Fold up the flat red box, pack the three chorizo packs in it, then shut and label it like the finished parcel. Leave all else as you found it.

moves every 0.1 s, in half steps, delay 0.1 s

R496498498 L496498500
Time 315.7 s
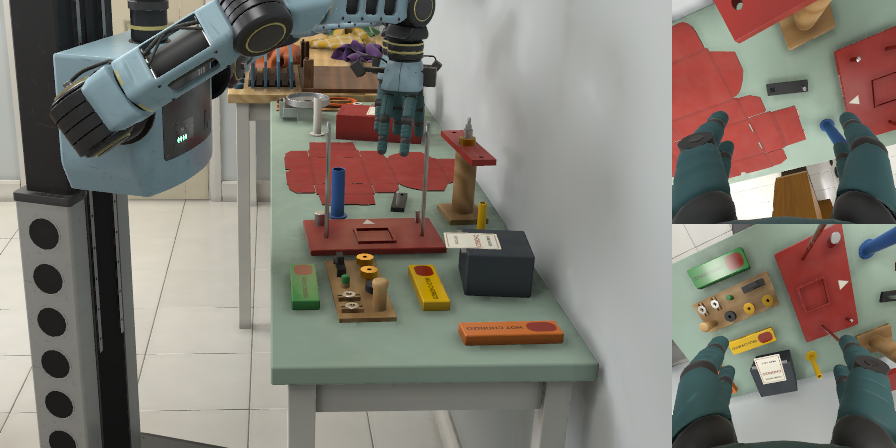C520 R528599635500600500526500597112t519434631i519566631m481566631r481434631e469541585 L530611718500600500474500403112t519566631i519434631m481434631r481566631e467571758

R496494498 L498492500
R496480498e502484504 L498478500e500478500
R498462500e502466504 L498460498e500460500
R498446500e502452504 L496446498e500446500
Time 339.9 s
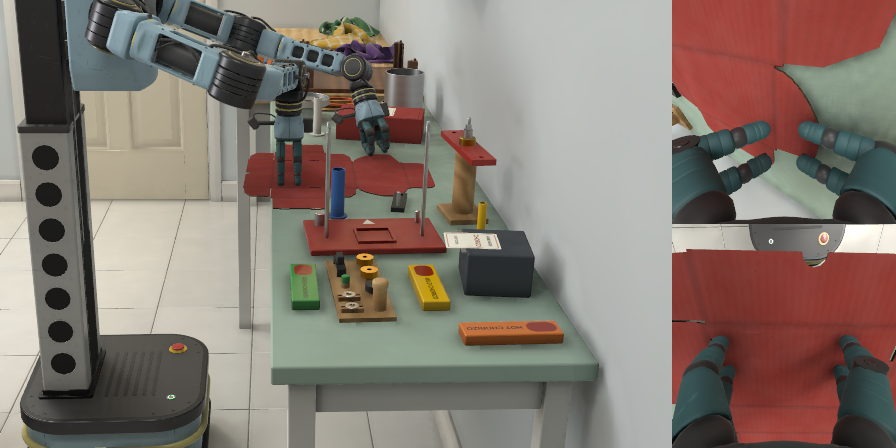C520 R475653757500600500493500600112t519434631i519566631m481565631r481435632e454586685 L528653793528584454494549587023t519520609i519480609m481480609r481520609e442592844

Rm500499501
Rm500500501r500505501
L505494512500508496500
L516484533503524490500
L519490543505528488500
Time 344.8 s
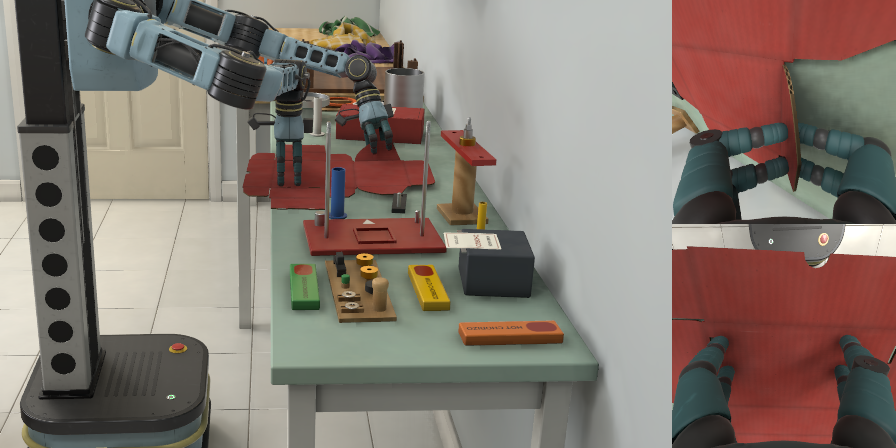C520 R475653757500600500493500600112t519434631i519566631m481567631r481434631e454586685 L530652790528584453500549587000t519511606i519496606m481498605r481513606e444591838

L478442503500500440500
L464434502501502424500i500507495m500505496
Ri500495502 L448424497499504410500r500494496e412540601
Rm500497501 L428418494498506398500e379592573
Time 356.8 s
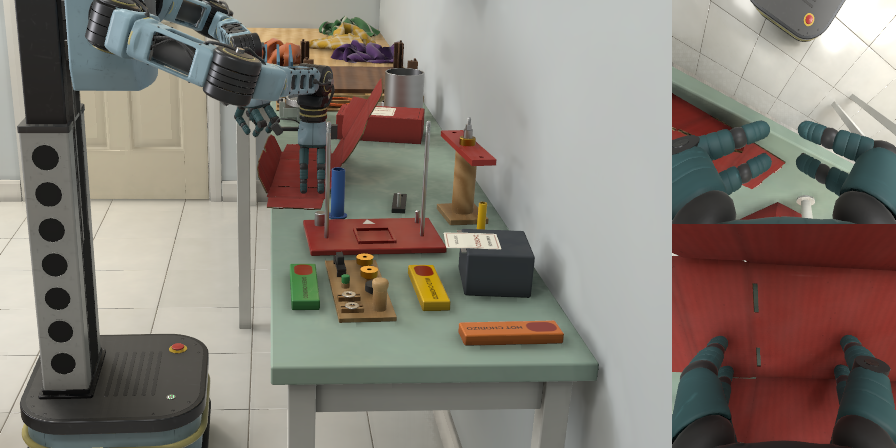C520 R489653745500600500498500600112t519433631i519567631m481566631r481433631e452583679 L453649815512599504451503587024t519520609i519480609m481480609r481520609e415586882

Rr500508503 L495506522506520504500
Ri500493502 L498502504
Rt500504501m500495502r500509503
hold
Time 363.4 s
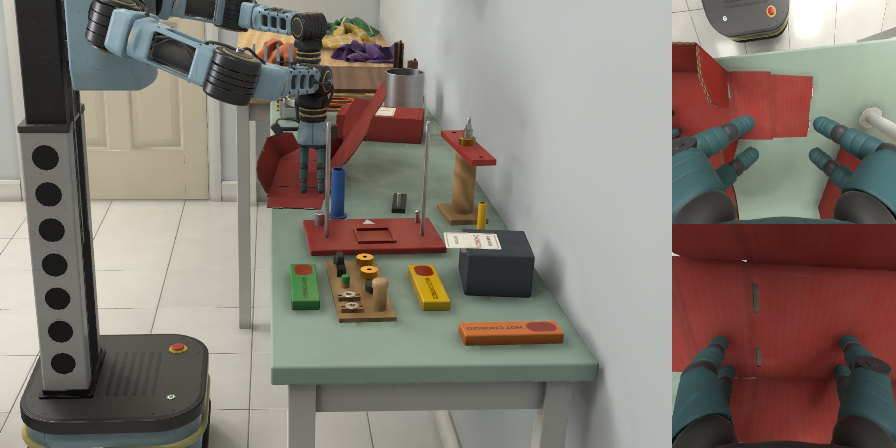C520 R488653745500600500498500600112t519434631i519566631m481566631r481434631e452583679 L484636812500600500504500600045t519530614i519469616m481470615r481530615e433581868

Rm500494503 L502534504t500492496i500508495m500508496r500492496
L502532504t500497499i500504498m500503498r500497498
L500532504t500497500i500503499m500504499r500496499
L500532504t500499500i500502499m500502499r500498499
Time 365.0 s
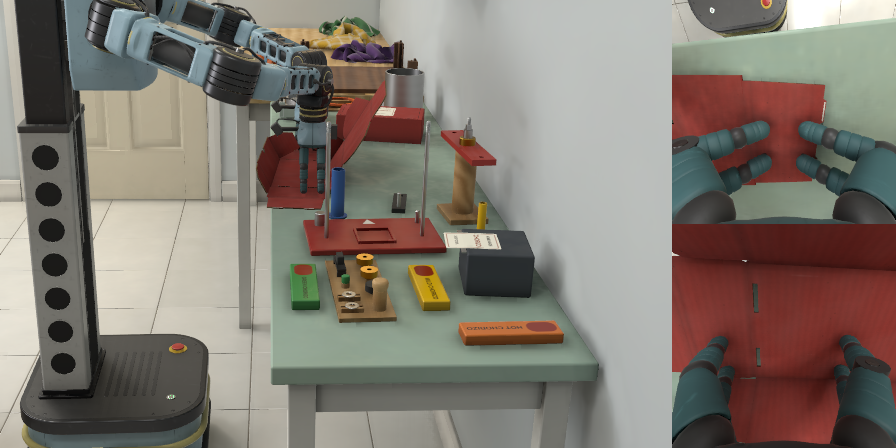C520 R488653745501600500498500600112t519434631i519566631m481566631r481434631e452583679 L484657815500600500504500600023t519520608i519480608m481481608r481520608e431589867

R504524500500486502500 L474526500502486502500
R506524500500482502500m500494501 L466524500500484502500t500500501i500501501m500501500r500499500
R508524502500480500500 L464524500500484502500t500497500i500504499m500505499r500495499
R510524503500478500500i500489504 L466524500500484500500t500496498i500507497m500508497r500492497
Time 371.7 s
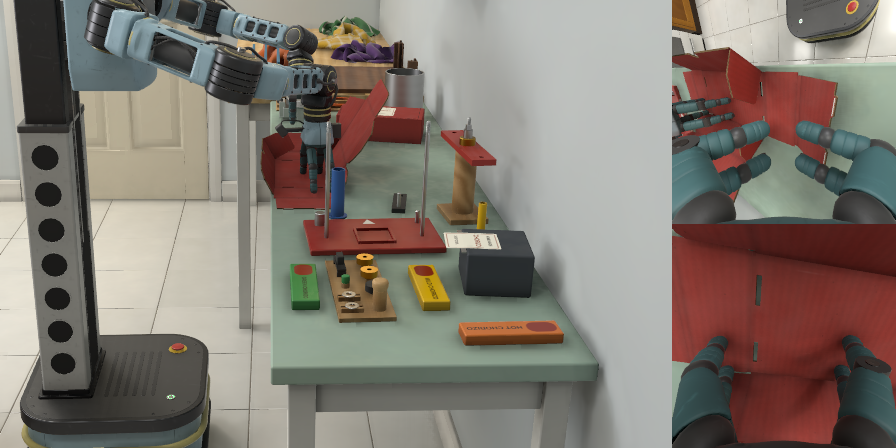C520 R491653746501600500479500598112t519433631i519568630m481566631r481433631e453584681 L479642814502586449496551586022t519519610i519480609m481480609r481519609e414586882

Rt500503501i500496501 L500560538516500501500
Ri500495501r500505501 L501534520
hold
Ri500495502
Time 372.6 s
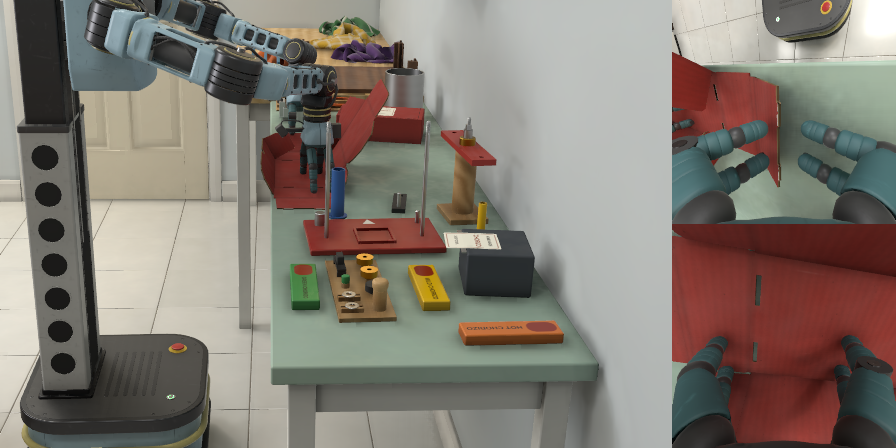C520 R491653746501600500479500598112t519433630i519568630m481566631r481433631e453584681 L479651819502590456495544590033t519525612i519476611m481476611r481524611e413588882

Rt500505502i500493503 L505492424
Rr500506503 L505484424e534502476
L506472430502498500500
Ri500492503m500500501 L506452434504498500500i500499500r500501500
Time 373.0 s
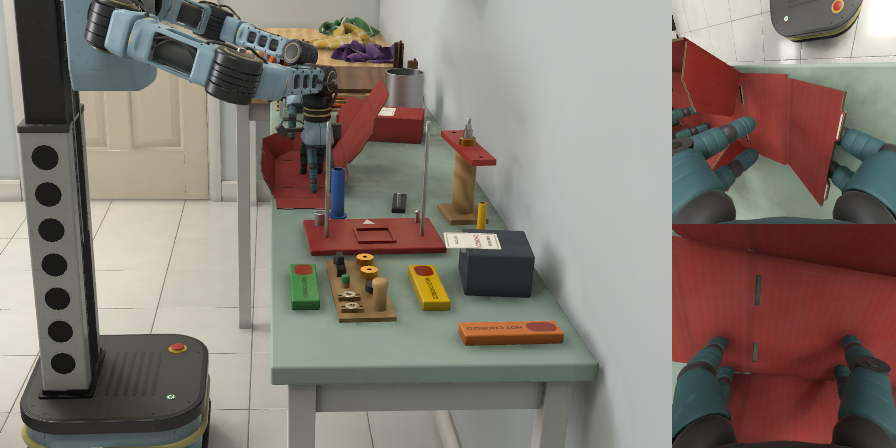C520 R491653746501600500479500598112t519433630i519568631m481566631r481433631e453584681 L479648805502590456495544590053t518535618i519465618m481465618r481535618e420589877

Rt500505503r500507503 L504434436508500500500
Ri500492503 L506430430508500500500
L507436420510500501500
Ri500491503 L508454408508500500500
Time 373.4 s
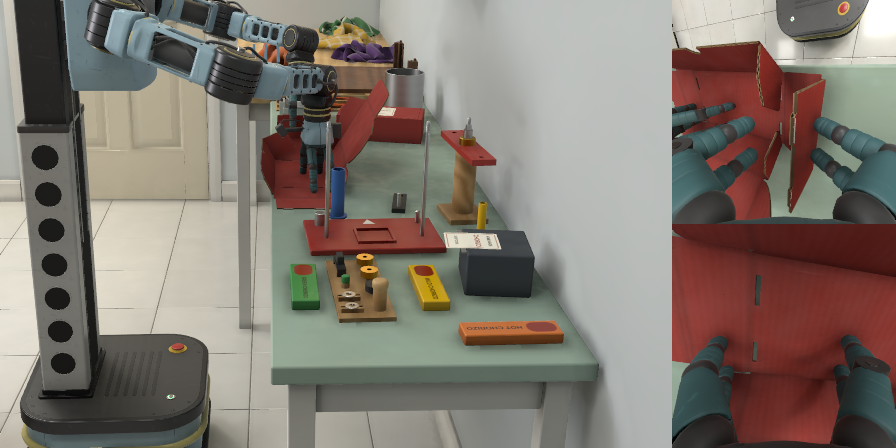C520 R491653747501600500479500598112t519433631i519567631m481566631r481433631e453584681 L480638795502592460494540592054t518535618i519465618m481465618r481536618e426587873

Rt500506502 L506472400508500500500
Rr500507502 L506498402512500501500r500499499
L505526412520500501500
Rr500508502 L506532438518500501500e538496432
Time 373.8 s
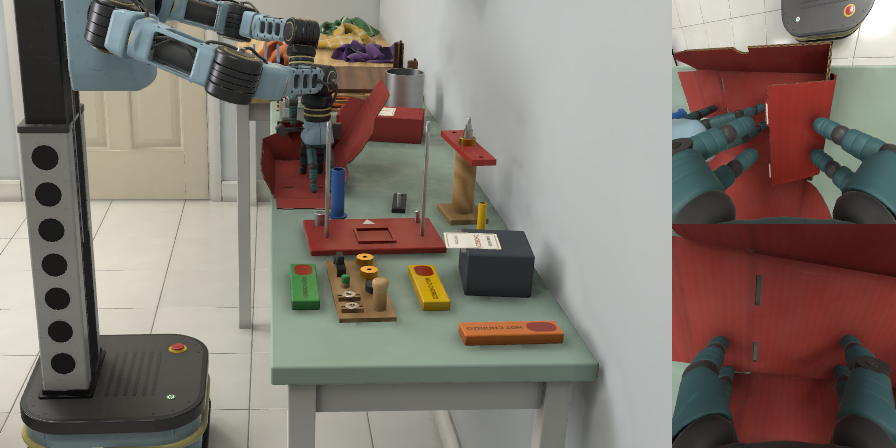C520 R491653746501600500479500598112t518434631i519567631m481566631r481433631e453584681 L481633779502594467494533594054t518535617i519465618m481465618r481535617e436586862

Ri500490504 L504522472
L501492510498500500500t500501501r500501501
L500458538488500499500
Ri500489504 L500438572482500499500
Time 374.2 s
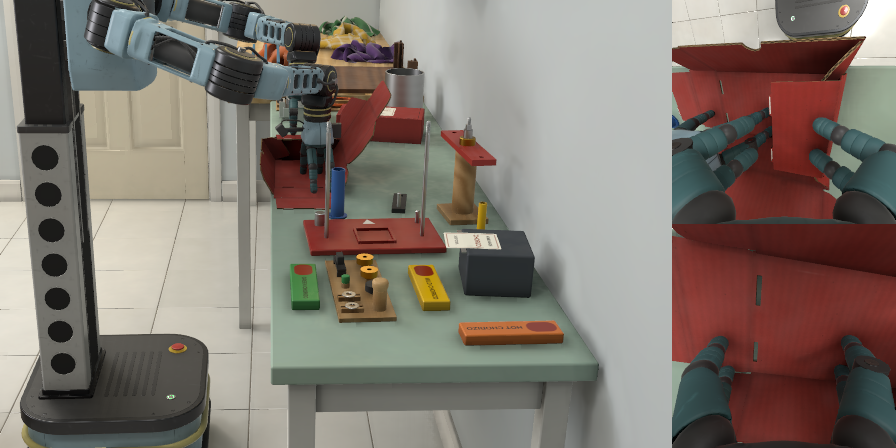C520 R491653746500600500479500598112t518434631i519568631m481567631r481434631e453583682 L481633776501596471494529596054t518535618i519465618m481465618r481535617e440584856

L498436606478500499500
Rm500499500 L496448630480500501500
Ri500488504r500507503 L493464642484500501500
L496492638482502497500
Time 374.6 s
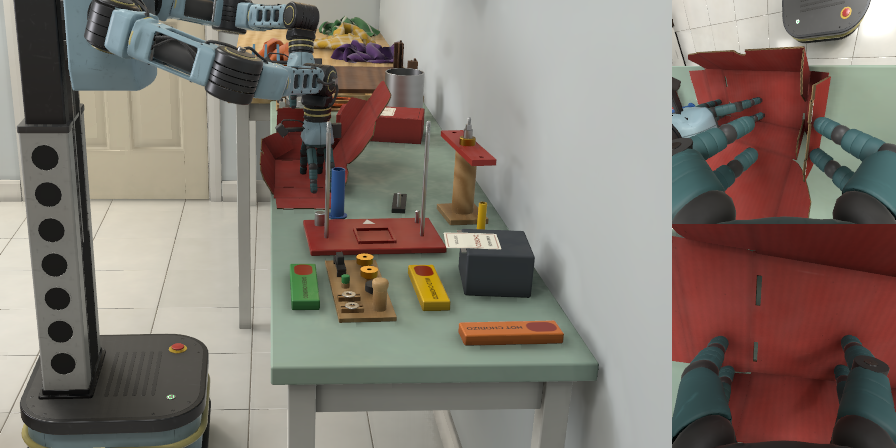C520 R491653746500600500479500598112t518434631i519568631m481566631r481434631e453583682 L480624793502592461494539592055t518535618i519465618m481465618r481535618e431582869

Rt501506501 L498524628479502491500
Ri500488503 L500550604475502484500
L501564578475500482500
Ri500487503r500508503 L503554548481500487500
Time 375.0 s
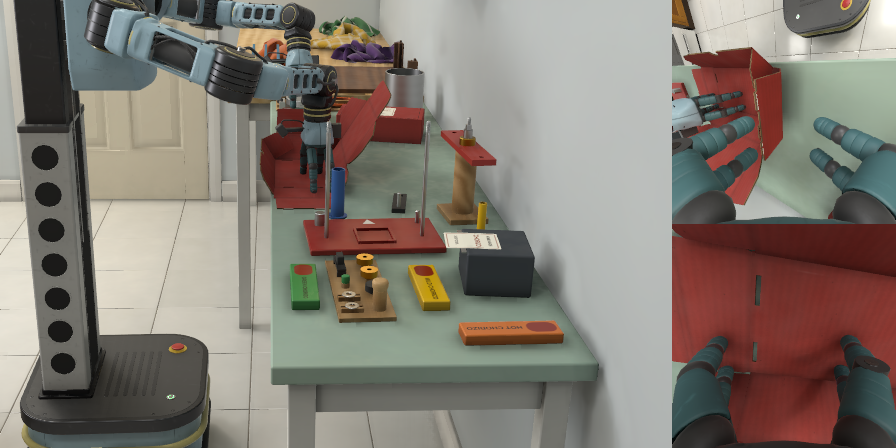C520 R491653747501600500479500598112t519434630i519567631m481566631r481433631e453583681 L479628814507585448499552585055t518535618i519465618m481465618r481535618e414582883

Rt500506503 L503532524491500491500
Ri500488504
Rr500509503 L502504500
Rt500507503i500488505
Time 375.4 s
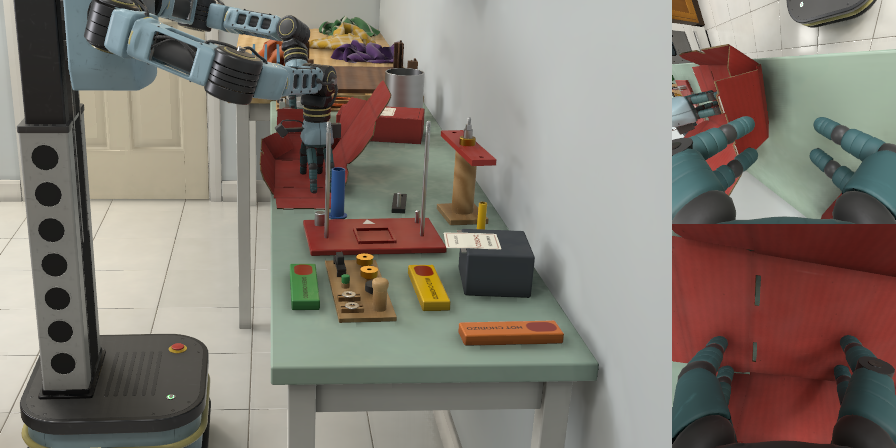C520 R491653747501600500479500598112t519433631i519567630m481566631r481433631e453583681 L479633818512581443502557582055t518535618i519465618m481465618r481535618e407584887

Ri500487504m500498500 Lt500501501i500498502m500498502r500502502
R498508498t500514500i500483501m500487500r500515500 L501488476518500505500t500509511i500490513m500490513r500510513e529490490
R498474498t500513500i500486500r500513500 L501464446545498513500t500513513i500490512m500490512
R496456494t500513500i500486500m500486500r500513500 L503440414575496519500t500511510i500491510m500491510r500509510
R495456488502502500500i500497500m500496500r500504500 L503420390599494522500i500494504m500494504r500506504
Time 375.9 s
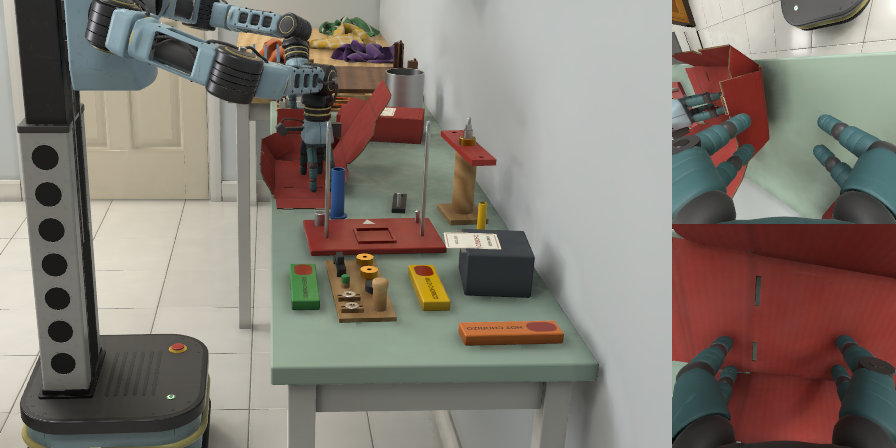C520 R491652747500600500479500598099t519443631i519558631m481559631r481441631e453583681 L479632815509587451500549587070t518544627i519457627m481457627r481543627e412582885

R489462483502508500500t500514501i500480501m500479501r500521501 L502428374589494515500m500495502
R487464479500512500500t500504500i500496500m500496500r500505500 L503454360556496507500m500495501e628460337
R487462477500512500500t500512500i500481500m500481500r500518500 L503486352r500501500
R485458477500512500500t500496499i500505499m500505499r500495499 L503502348504500498500m500499500
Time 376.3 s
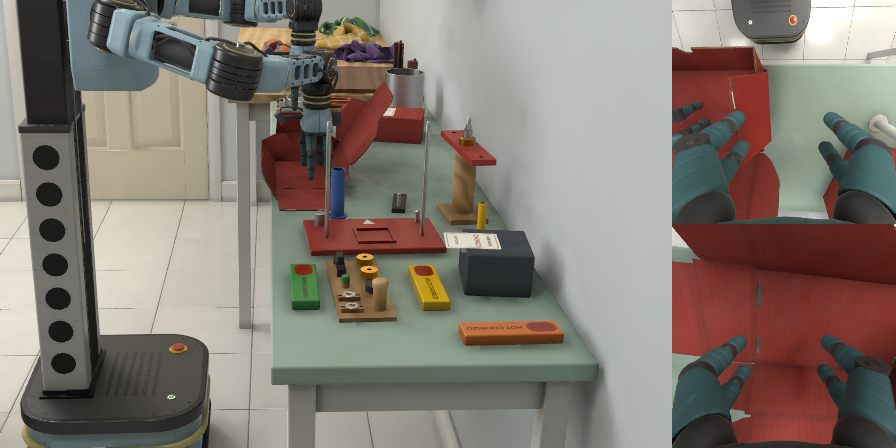C520 R490644743500600501483499599074t519454632i519544632m481544632r481456632e452579676 L481621792499600500494500600082t518549631i519451631m481450631r481549631e443575854

R483460477500514498500 L502532372
R478464473498516498500 L501570410m500501500
R470470470498518498500 L499602454
R464476470498520498500 L497618484m500501500
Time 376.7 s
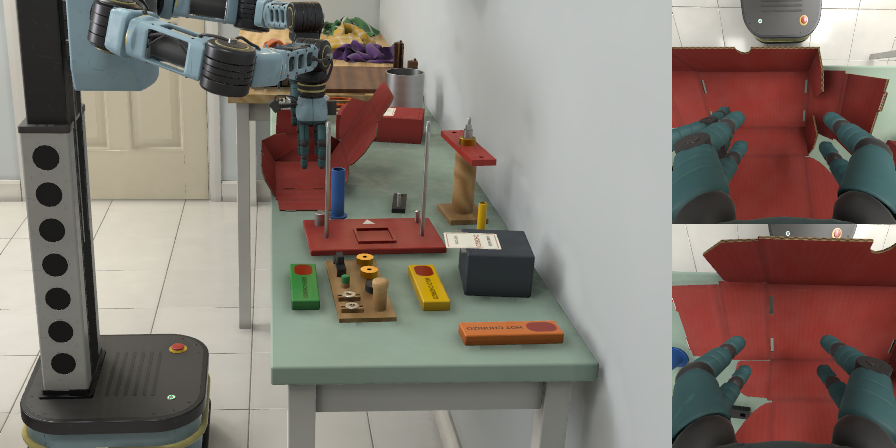C520 R487637739501600500492500600080t519451631i519548631m481548631r481452631e449577671 L482628771499600501494499600082t518549631i519451631m481450631r481549631e447579838

R460484469498520496500 L498618498
R456494469498520496500 L498614502e486546497
R452500469500520496500 L496598502e490536493
R452502469500522496500e468490462 L496578502
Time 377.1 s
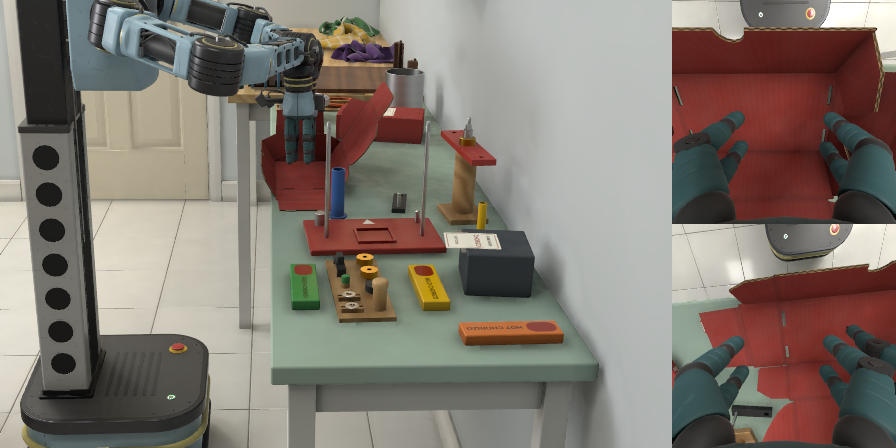C520 R481634734504600500503500600081t519451631i519549631m481549631r481451631e445576665 L482646770499600501494499600082t518549631i519451631m481451631r481549631e446586837

R452502469498522494500e468490464 L498548502
R454502469498522494500 L498530504
R456504469498520496500 L497528518m500499500
R458504469498520496500 L494528540
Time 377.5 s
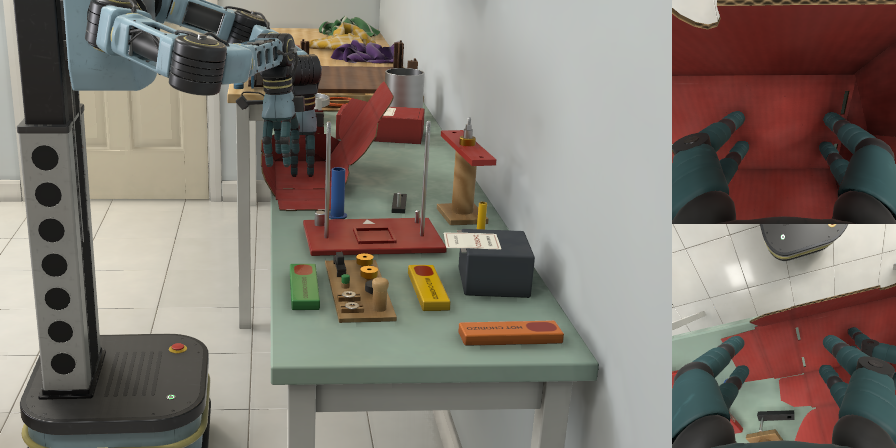C520 R471635727508600499518500598082t519451631i519549631m481549631r481451631e437574657 L482652770500600500494500600082t518549631i519451631m481452631r481549631e445588836

R456502469498520496500 L492528562
R456502473498520496500 L489528575
R457504481498518496500 L489528585t500505500i500505501m500504501r500506500
R463508486498514498500 L491528588t500507500i500506501m500505501
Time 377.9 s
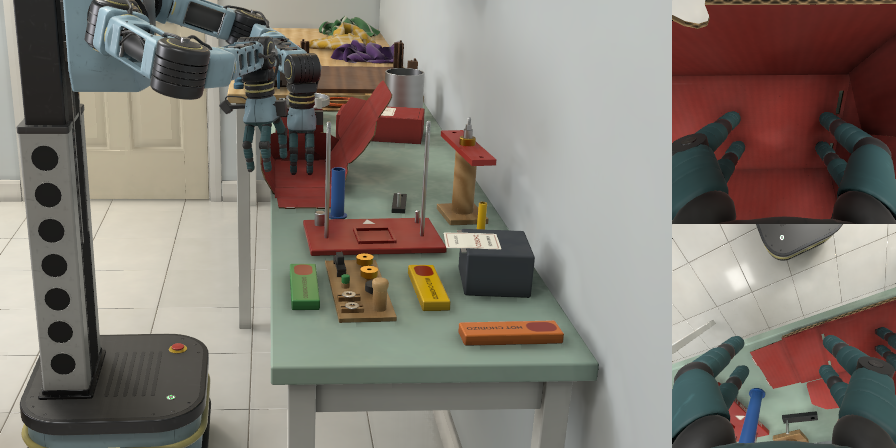C520 R463635721511599497530499595082t519451631i519549631m481549631r481451631e431574651 L481652777500600501494499600081t518544631i519447630m481447630r481544631e443588845

R473512490 L492528566i500507501m500506501r500508500
R482516497 L496528530t500508501
R488514501 L498528504t501509501i500508502m500507502r500509501
Li500508502m500507502
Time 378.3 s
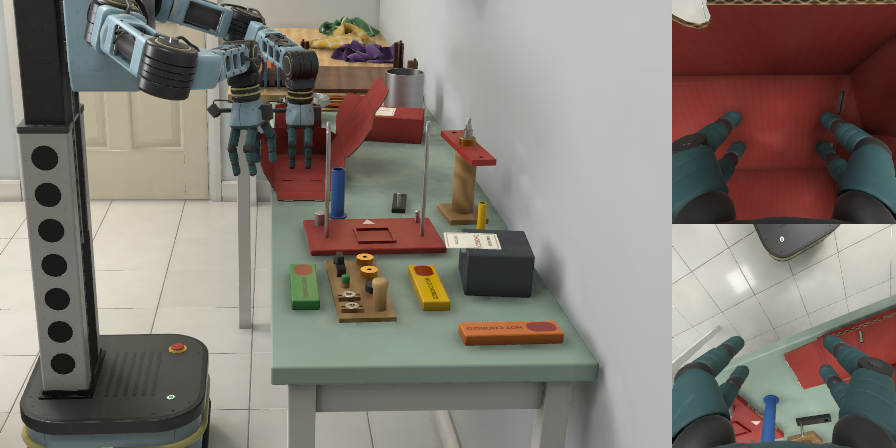C520 R458637719512599496534499594082t519451631i519549631m481549631r481451631e428575650 L480652785500600501494499600086t518550631i519448630m481448630r481550631e441588850

Li500507502r500504500
Lt500493501i500513501m500512501r500489501
Lt500481500i500527498m500527498r500471499
Lt500468498i500543492m500543492r500453493
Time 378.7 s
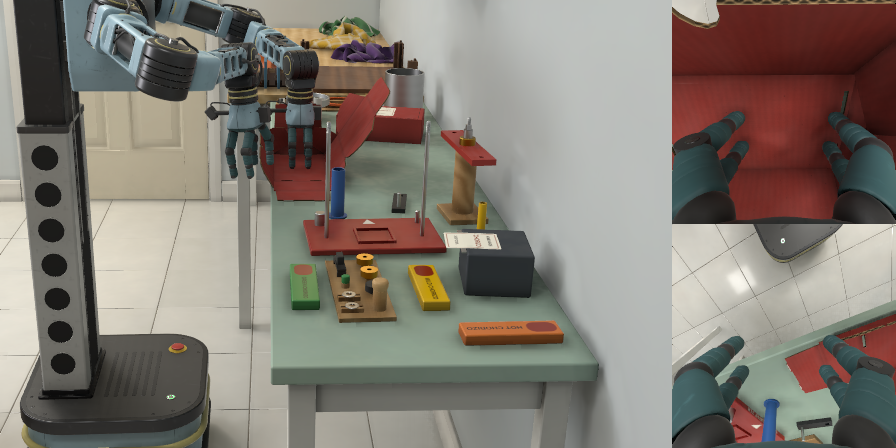C520 R458638719512599496534500594082t519451631i519549631m481549631r481451631e428575650 L480652785500600500494500600083t519552631i519453631m481453631r481551631e441588850

Lt500465497i500548489m500548489r500449490
R504502502 Lt500478498i500527495m500527495r500467494
R508504502 Lt500493500i500496503m500495503r500495500
Lt500516501i500459507m500458507r500538505
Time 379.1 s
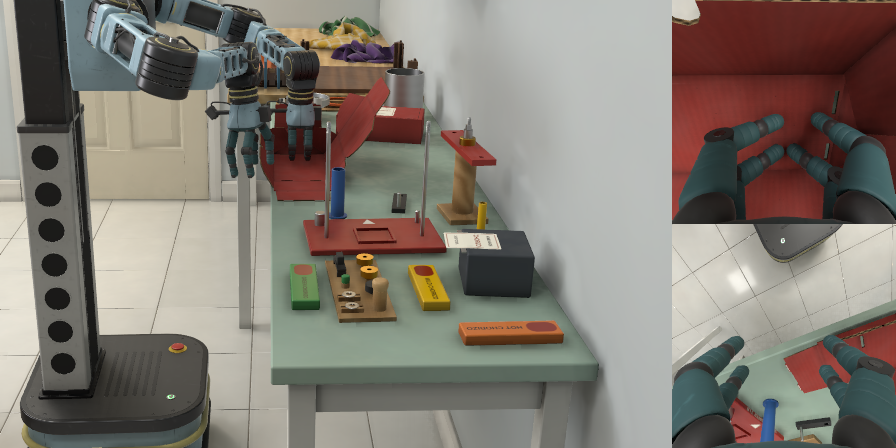C520 R458638720512599496534500594082t519451631i519549631m481549631r481451631e428575650 L480653787499600504494496600029t518536630i519490626m481491626r481510626e442588849

Lt500518501
Lt500518500i500460503m500458503r500535502
L498528502t500507500i500461500m500460500r500530499
Lt500498500i500461498m500461497r500524498
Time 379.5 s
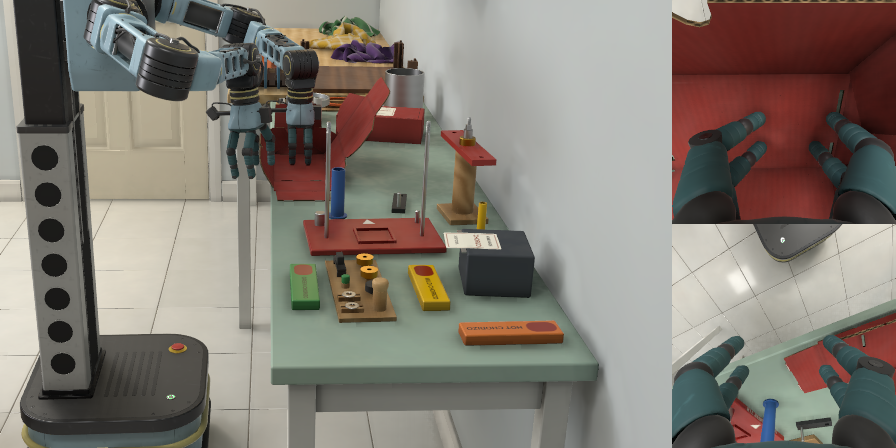C520 R458638720512599496534500594082t519451631i519549631m481549631r481451631e428575650 L480652786500600500494500600070t519554631i519468630m481466631r481545631e441588851

R502506498 Lt500495500i500463496m500464495r500518497
R498528496500498500500 Li500468495m500480496r500512498
R498550500500496500500 Lt500493501i500475495m500506502
R501560512500498500500 Lt500490502i500488497m500515504r500507500
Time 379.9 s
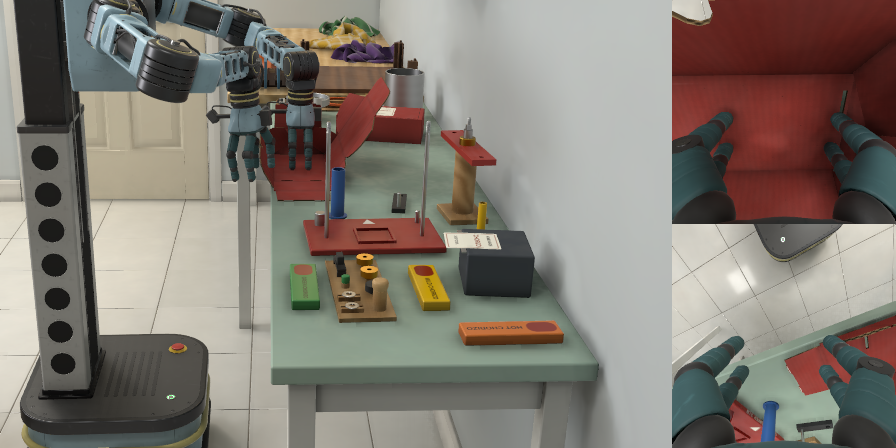C520 R458642719512599496534500594082t519451631i519549631m481549631r481451631e428576650 L480653785500600502494498600107t519557629i519433627m481435627r481555629e442588849

R515550525 Lt500488502i500498500m500518504r500505500
R548516527500498500500 Lt500486502i500507502m500520504r500503500
R581484525502492504500 Lt500485502i500518505m500523504r500502501
R598474540503482510500e557492546 Lt500484502i500520504m500525504r500501501
